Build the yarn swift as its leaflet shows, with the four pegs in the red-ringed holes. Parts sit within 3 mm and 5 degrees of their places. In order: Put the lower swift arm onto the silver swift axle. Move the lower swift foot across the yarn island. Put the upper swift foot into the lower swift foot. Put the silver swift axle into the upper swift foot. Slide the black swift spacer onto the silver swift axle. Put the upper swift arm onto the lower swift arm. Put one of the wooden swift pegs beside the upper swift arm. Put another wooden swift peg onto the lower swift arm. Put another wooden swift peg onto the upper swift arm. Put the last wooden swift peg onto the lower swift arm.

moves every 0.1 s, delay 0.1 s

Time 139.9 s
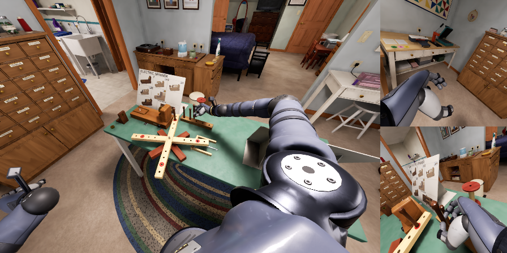C545 R503637417418557495494500600001t518534606i518557608m507544565r490541558l478541552e580569340 L347628297452557567581500558048t515485624i524422626m506422625r490460566l479461559e381601201 E464545

R468474467500487500500
R464478468500487500500e494478505
R459485471500488500500
R455491474500489500500
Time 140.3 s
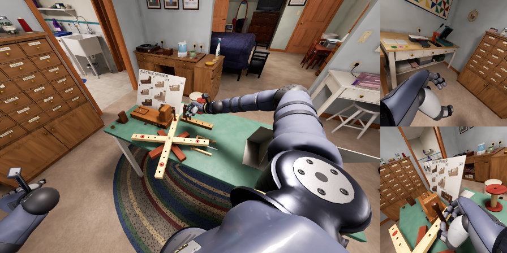C545 R489627403421557480475500597001t518534606i518557608m507544565r490541557l478541552e581560340 L347628297452557567581500559048t515485624i524422626m506422625r490460566l479461559e381601201 E464545

R452499477499491500500
R450502481500492500500
R449505483500492500500
R450506484500493500500
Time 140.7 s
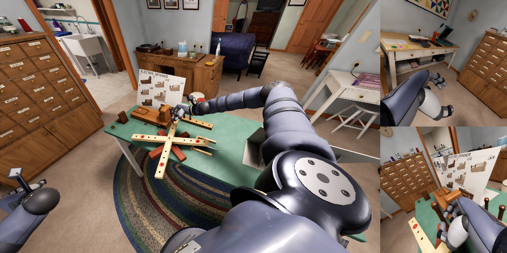C545 R468627393424557469462500593001t518534606i518557608m507544565r490541557l478541552e571559345 L347629297452557567581500559048t515485624i524422626m506422625r490460566l479461559e381601201 E464545

R450507483500493500500
R450507483500494500500
R449507483500494500500
R449507484500493500500
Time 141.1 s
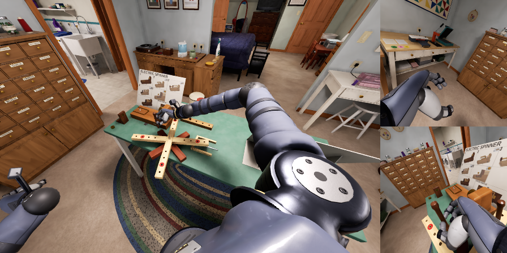C545 R447630385428557461453500588001t518534606i518557608m507544565r490541557l478541552e555562349 L347629297452557567581500559048t515485624i524422626m506422625r490460566l479461559e381601201 E464545

R451508484500493500500
R455510485500494500500
R470514490
R485516495500499500500
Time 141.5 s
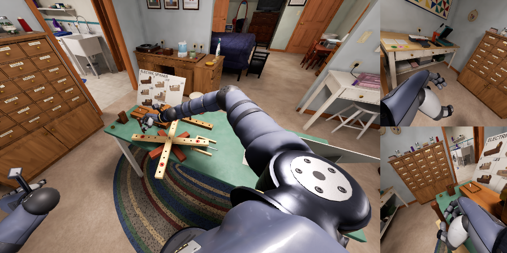C545 R427634379432557454445501583001t518534606i518557608m507544565r490541557l478541552e535566350 L347629297452557567581500559048t515485624i524422626m506422625r490460566l479461559e381601201 E464545

R496512499t499503499i501495497m500501500r500501500
R499505500
R500502500
hold
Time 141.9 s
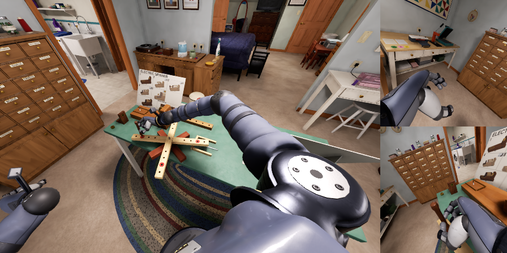C545 R424638378432557454444501583002t517534606i518557608m507545565r490542557l478541552e530570348 L347629297452557567581500558048t515485624i524422626m506422625r490460566l479461559e381601201 E464545

hold
hold
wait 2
R501501500500500501500
R502503500499500502500
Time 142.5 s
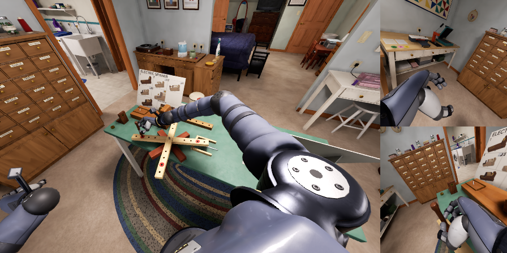C545 R424638378432557454444501583002t517534606i518557608m507545565r490542558l478541552e530570348 L347629297452557567581500558048t515485624i524422626m506422625r490460566l479461559e381601201 E464545

R502503500499500502500
R501502501
R500505500
R500508499
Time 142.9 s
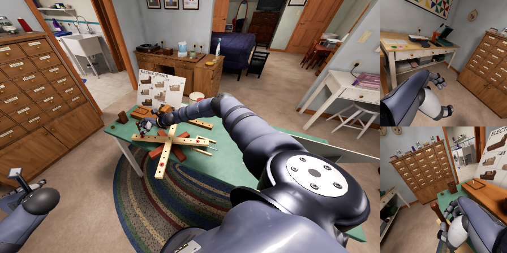C545 R425639378431555454445500583002t517534606i518557608m507545565r490542558l478541552e530572348 L347629297452557567581500558048t515485624i524422626m506422625r490460566l479461559e381601201 E464545

R500509500
R500509501
R500506501
R500503501
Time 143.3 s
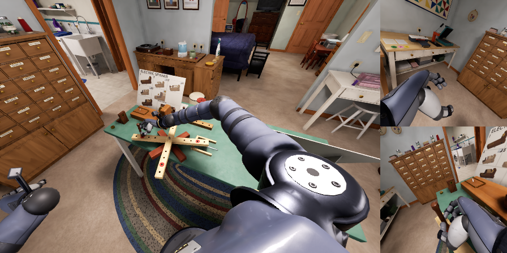C545 R425643378431555454444500583002t517534606i518557608m507545565r490542558l478541552e529575347 L347629297452557567581500558048t515485624i524422626m506422625r490460566l479461559e381601201 E464545

hold
R500500499
hold
hold
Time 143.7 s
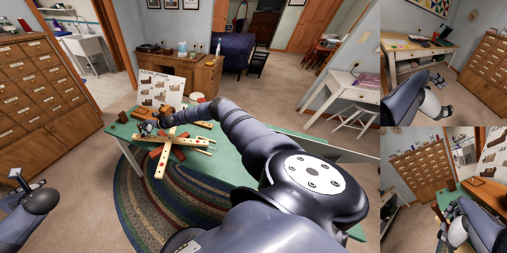C545 R425644378431555454444500583002t517534606i518557608m507545565r490542558l478541552e529576347 L347629297452557567581500558048t515485624i524422626m506422625r490460566l479461559e381601201 E464545

Rt501502499i501496497
Rt500501500i500499499
Rt500499500i500501500
Rt500498500i500502500
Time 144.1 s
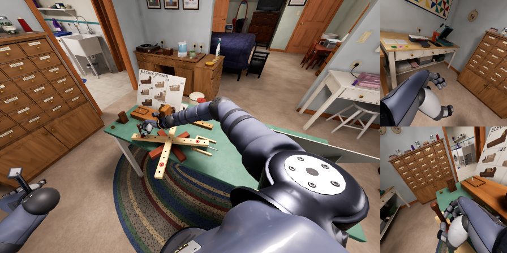C545 R425644378431555454444500583002t517534607i518557608m507545565r490542558l478541552e529576347 L347629297452557567581500558048t515485624i524422626m506422625r490460566l479461559e381601201 E464545

Rt500496500i500503500
Rt500495500i500504500
Rt500494500i499509500m500499504r500498503l501498502
Rt500497500m500499507r500497504l501498503
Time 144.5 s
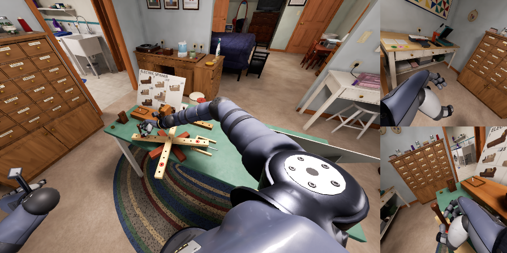C545 R425644378431555454444500583010t517529607i518562608m507545565r490542558l478541552e529576347 L347629297452557567581500558048t515485624i524422626m506422625r490460566l479461559e381601201 E464545

Rm500499507r500499506l501498503
Rm500500505l500500505
R502499501r500501503l500500503
R508494505r500500502l500500503
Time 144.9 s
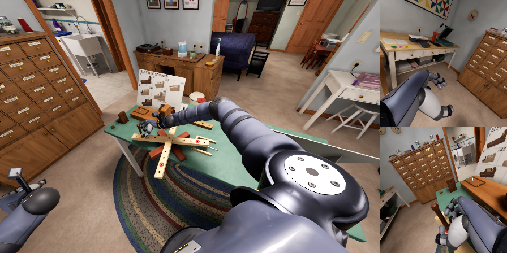C545 R425644378431555454444500583014t517526607i517568608m507544573r490540564l479539557e529576347 L347629297452557567581500558048t515485624i524422626m506422625r490460566l479461559e381601201 E464545

R516487509r500500502
R527481508500501500500m500500501
R534479503500502500500
R540478493500504500500
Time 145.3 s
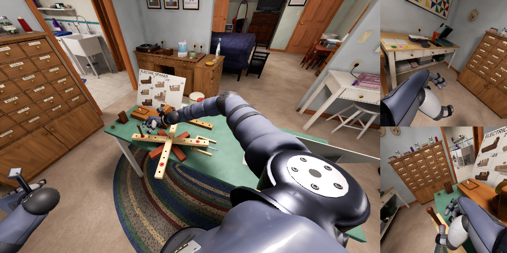C545 R433638381430555455446500584014t517526607i517568608m507544574r490540566l479539559e536571349 L347629297452557567581500558048t515485624i524422626m506422625r490460566l479461559e381601201 E464545

R544478483500505500500
R547480481500506500500
R549483486500507500500
R550489496500508500500
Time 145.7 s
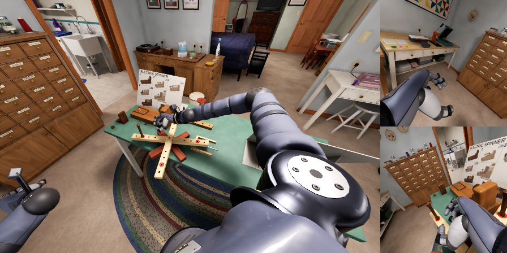C545 R452629376427556461453500588014t517526607i517568608m507544574r490540566l479539559e561566348 L347629297452557567581500558048t515485624i524422626m506422625r490460566l479461559e381601201 E464545

R550494506500509500500
R549501516500510500500
R547505522500510500500
R545507526500511500500
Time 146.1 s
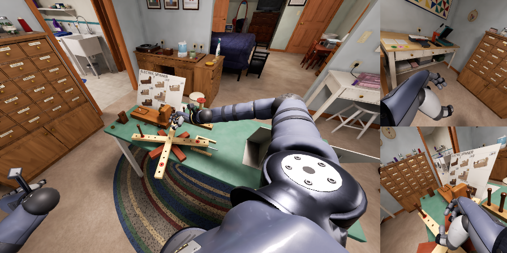C545 R474627380422556473467500594014t517526607i517568608m507544574r490540566l479539559e582568339 L347629297452557567581500558048t515485624i524422626m506422625r490460566l479461559e381601201 E464545

R543508529500511499500
R541511531500510499500
R537512534500510500500
R533515537500510500500
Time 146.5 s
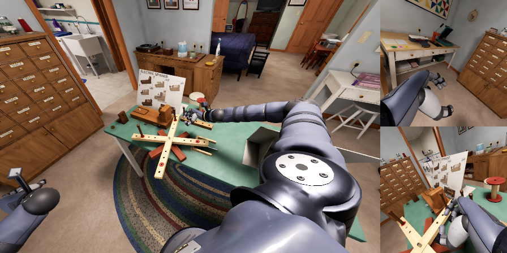C545 R492631393419557485482500598014t517526607i517568608m507544574r490540566l479539559e590568333 L347629297452557567581500558048t515485624i524422626m506422625r490460566l479461559e381601201 E464545

R528517540500510500500
R522520542500509500500
R517522544500508499500
R511522545500507499500
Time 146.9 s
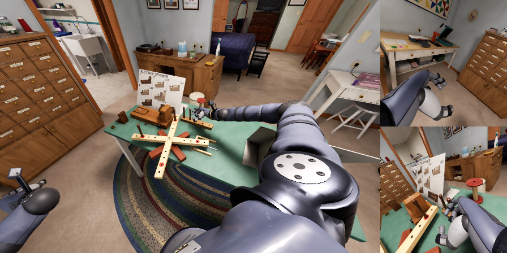C545 R503639411418557496495500600014t517526607i517568608m507544574r490540566l479539559e587571335 L347629297452557567581500558048t515485624i524422626m506422625r490460566l479461559e381601201 E464545

R507522543500506500500
R504518534500504500500
R502513523500503499500
R501507513
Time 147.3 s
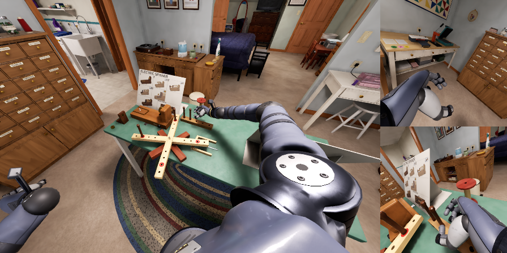C545 R506648427418557501502500600014t517526607i517568608m507544574r490540566l479539559e573577341 L347629297452557567581500559048t515485624i524422626m506422625r490460566l479461559e381601201 E464545

R501503505
R501500501501501500500
R500500500
hold
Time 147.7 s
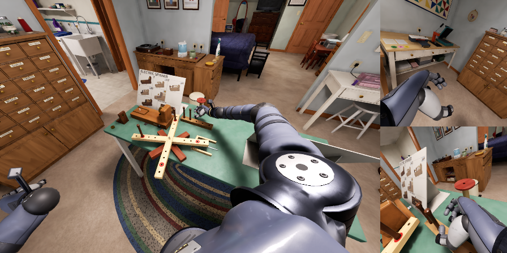C545 R507649430418557503504500600014t517526607i517568608m507544574r490540566l479539559e568579343 L347629297452557567581500558048t515485624i524422626m506422625r490460566l479461559e381601201 E464545

R499500500
hold
hold
R492506500
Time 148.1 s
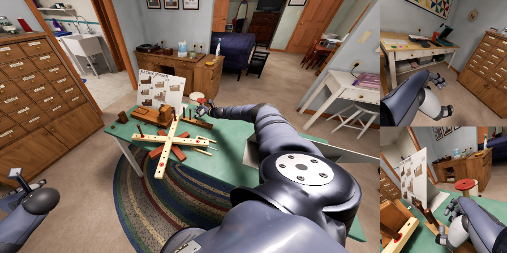C545 R506649430418557503504499600014t517526607i517568608m507544574r490540566l479539559e568579342 L347629297452557567581500558048t515485624i524422626m506422625r490460566l479461559e381601201 E464545

R483511500499500500500
R479514500
R482513500
R489508500
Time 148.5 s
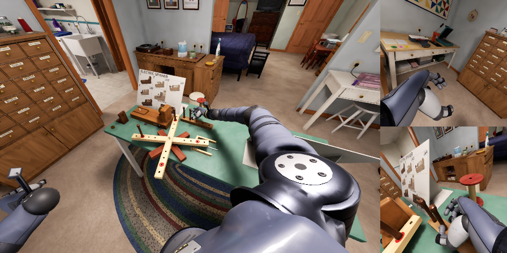C545 R500654430418557503503500600014t517526607i517568608m507544574r490540566l479539559e563582343 L347629297452557567581500558048t515485624i524422626m506422625r490460566l479461559e381601201 E464545

hold
hold
hold
Rt500504500i500495500
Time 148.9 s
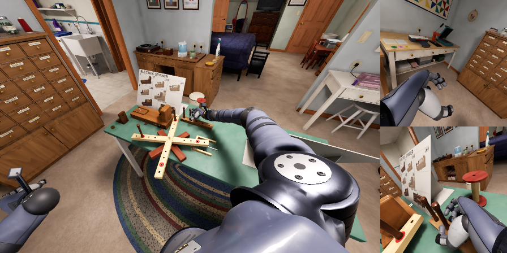C545 R498655430418557503504500600014t517526607i517568608m507544574r490540566l479539559e560584343 L347629297452557567581500558048t515485624i524422626m506422625r490460566l479461559e381601201 E464545

Rt500505500
Ri500494500
Ri501494500
Ri501494500
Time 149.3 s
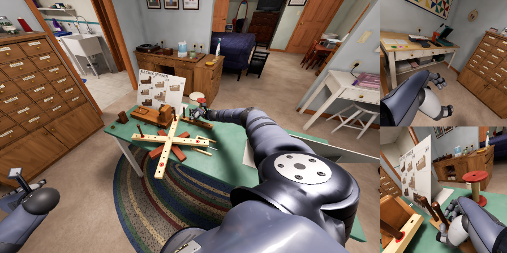C545 R498655430418557503504500600007t517531607i518562608m507544574r490540566l479539559e560584343 L347629297452557567581500558048t515485624i524422626m506422625r490460566l479461559e381601201 E464545

Rt500502500i501494500
Rt500503500i500494500
Rt500501499i500499499
Rt501501498i501498497m500500499r500500499
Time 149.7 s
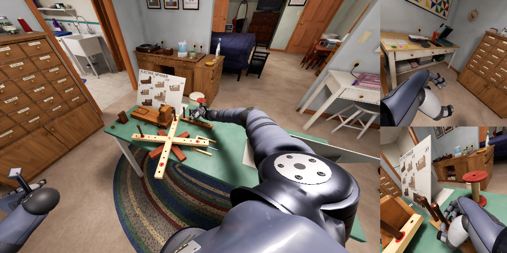C545 R498655430418557503504500600003t517532607i518556609m507544574r490540566l479539559e560584343 L347629297452557567581500558048t515485624i524422626m506422625r490460566l479461559e381601201 E464545

Rt501503498i501496497m500500497r500500497l501500497
hold
Rt500503499m500500497r500500497
Rm500500497r500500497l501500497
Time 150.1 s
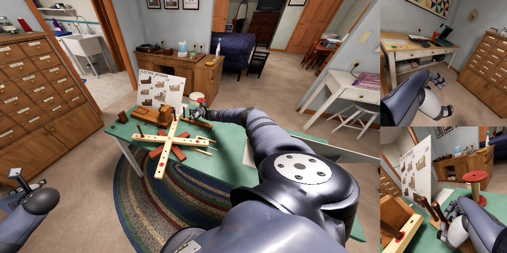C545 R498655430418557503504500600002t518533606i519556608m507544572r490540563l479539557e560584343 L347629297452557567581500558048t515485624i524422626m506422625r490460566l479461559e381601201 E464545

Rm500500497
Ri501495498m500500497r500500497
R500498500m500500497l500501498
R500491500
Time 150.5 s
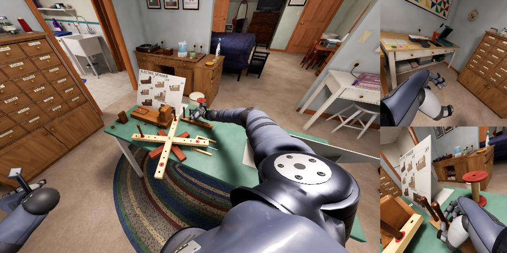C545 R498655430418557503504500600001t518534606i519556608m507544568r490540560l479539554e560584343 L347629297452557567581500558048t515485624i524422626m506422625r490460566l479461559e381601201 E464545

R500482500m500500497r500501498
R500476498
R498475494500499500500m500501499l500501499
R491480479500495500500
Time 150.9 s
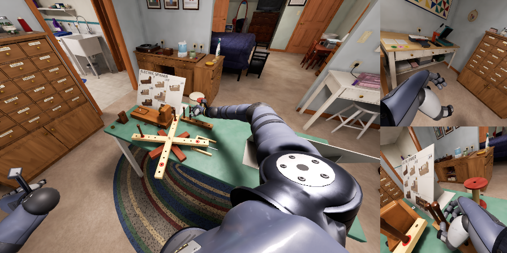C545 R498647429418557503504500600001t518534606i519556608m507544565r490541558l479540553e565579344 L347629297452557567581500558048t515485624i524422626m506422625r490460566l479461559e381601201 E464545

R484486463500492500500r499501499
R481489454500490500500
R480490452500489501500
R479491452500489501500
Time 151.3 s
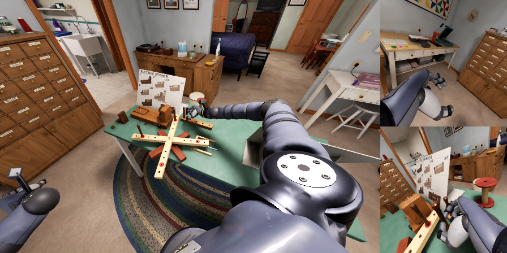C545 R491641414419558494492500600002t518534606i519556608m507545565r490542557l479541552e575574341 L347629297452557567581500558048t515485624i524422626m506422625r490460566l479461559e381601201 E464545

R479491452500489500500
R480491452499489500500
R480491452499489500500
R479491452500489500500
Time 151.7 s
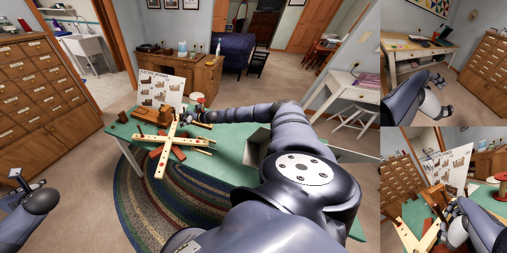C545 R482637392420557481477501597002t518534606i519556608m507545565r490542557l479541552e582572338 L347629297452557567581500558048t515485624i524422626m506422625r490460566l479461559e381601201 E464545

R479491452500489500500
R479492452500488500500
R480493452500487500500
R481494451499485500500
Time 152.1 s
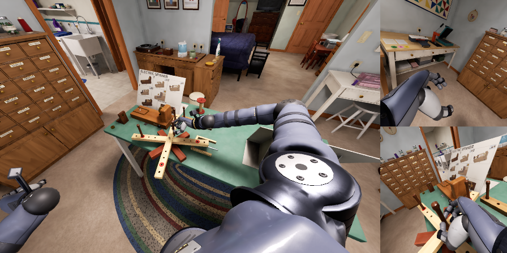C545 R473633371425558468461500592002t518534606i519556608m507545565r490542557l479541552e585571337 L347629297452557567581500559048t515485624i524422626m506422625r490460566l479461559e381601201 E464545

R482495452499483500500
R483497455500482500500
R486500459500482500500
R488501463500482500500
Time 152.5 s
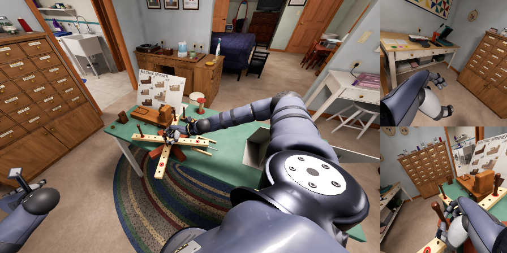C545 R466632351435558450439501579002t518534606i519556608m507545565r490542557l479541552e580566340 L347629297452557567581500559048t515485624i524422626m506422625r490460566l479461559e381601201 E464545

R490501465499482500500e472481514
R491502467499482500500
R491504470500483500500
R494511478500488500500
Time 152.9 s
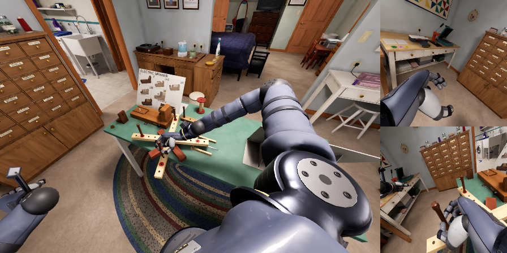C545 R462631335450557434421501561002t518534606i519556608m507545565r490542557l479541552e570558346 L347628297452557567581500559048t515485624i524422626m506422625r490460566l479461559e381601201 E464545

R497517488500494500500
R499513496
R500506499500499500500
R500502500
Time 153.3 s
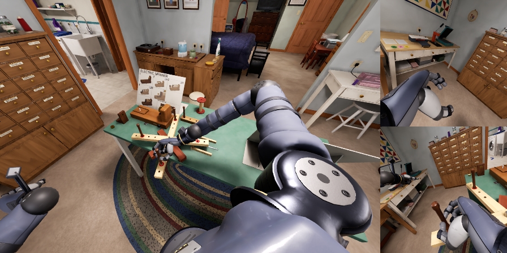C545 R461637330456557431416501554002t518534606i519556608m507545565r490542557l479541552e563560347 L347628297452557567581500558048t515485624i524422626m506422625r490460566l479461559e381601201 E464545

hold
hold
hold
R501503500
R501505500
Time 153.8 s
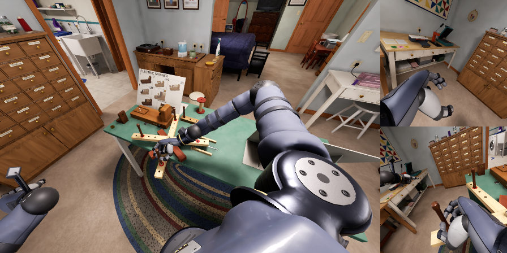C545 R461637330457557430415501553002t518534606i519556608m507545565r490542557l479541552e563560348 L347628297452557567581500558048t515485624i524422626m506422625r490460566l479461559e381601201 E464545

R501505499
R501503499
R500505500
R500507501
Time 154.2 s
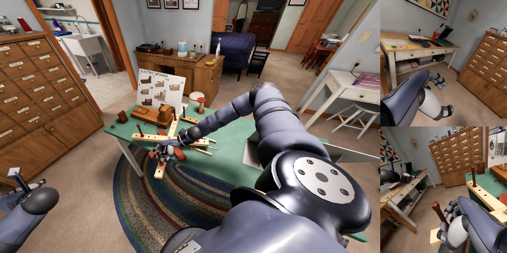C545 R462639330457557430415501553002t518534606i519556608m507545565r490542557l479541552e563561347 L347628297452557567581500558048t515485624i524422626m506422625r490460566l479461559e381601201 E464545

R501509500
R502509500
R502506499
R501503499
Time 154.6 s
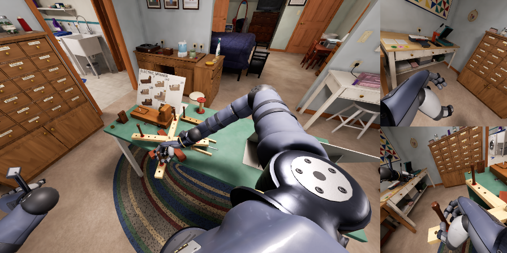C545 R462642330457557430415501553002t518534606i519556608m507545565r490542557l479541552e563564347 L347628297452557567581500558048t515485624i524422626m506422625r490460566l479461559e381601201 E464545

hold
hold
hold
Rt499501499i500498498
Rt499500500i500499500
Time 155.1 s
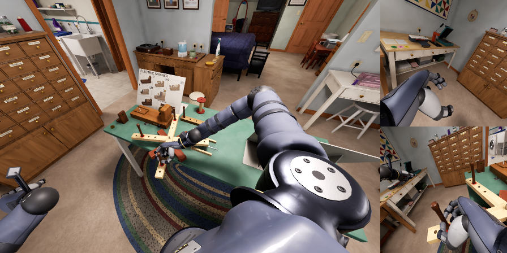C545 R462643330457557430415501553002t518534606i519556608m507545565r490542557l479541552e563565347 L347628297452557567581500558048t515485624i524422626m506422625r490460566l479461559e381601201 E464545

Rt500498500i500501500
Rt501497500i500503500
Rt501496501i500504500
Rt500493500i499510499m500499502r500500502l500500502
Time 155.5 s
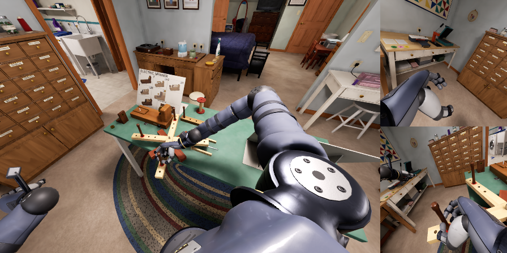C545 R462643330457557430415501553005t517532606i519558609m507545565r490542557l479541552e563565347 L347628297452557567581500558048t515485624i524422626m506422625r490460566l479461559e381601201 E464545

Rt500495500m500499505r501498503
Rt499498499m500500506r500499506l500498505
Ri499501500m499500506l500499503
Rm499500504r500500504l500500503
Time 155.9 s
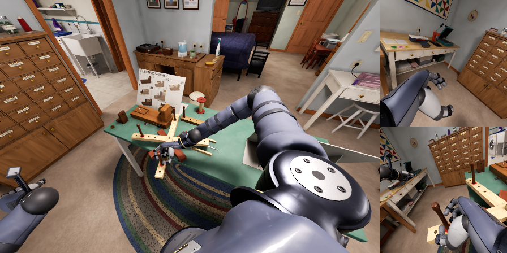C545 R462643330457557430415501553015t518526607i518568608m507544569r490540561l478540555e563565347 L347628297452557567581500558048t515485624i524422626m506422625r490460566l479461559e381601201 E464545

R503496505m500499503l501500502
R508490513r500500502
R513486523501502500500m500500501l500500501
R516487533500506500500l500500501
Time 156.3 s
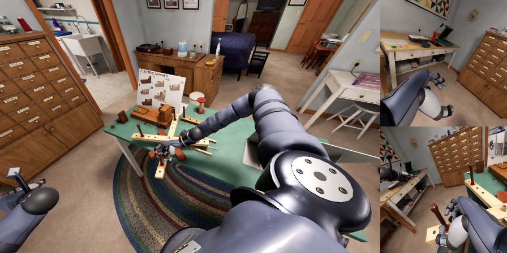C545 R464641333457557430415501553014t517526606i517568608m506543574r490540565l479539558e563562347 L347628297452557567581500558048t515485624i524422626m506422625r490460566l479461559e381601201 E464545

R518493540500511500500
R517500545500515500500
R516505547500517500500
R516506548500519500500
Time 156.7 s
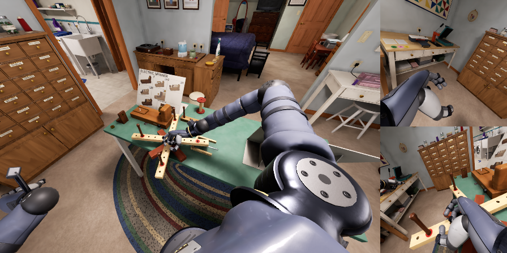C545 R470638349447558438424501565014t517526606i517568608m506543574r490540566l478539559e570559345 L347628297452557567581500558048t515485624i524422626m506422625r490460566l479461559e381601201 E464545

R516506548500519500500
R516506548500519500500
R515505547501519500500
R515506547501519500500
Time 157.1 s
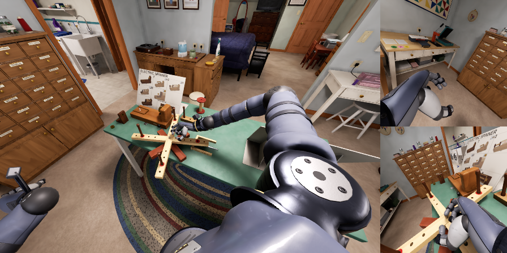C545 R477641371432557455445501584014t517526606i517568608m506543574r490540566l478539559e575563343 L347628297452557567581500558048t515485624i524422626m506422625r490460566l479461559e381601201 E464545

R515506547500519500500
R515506547500519500500
R515506547500519500500
R514506547501519500500
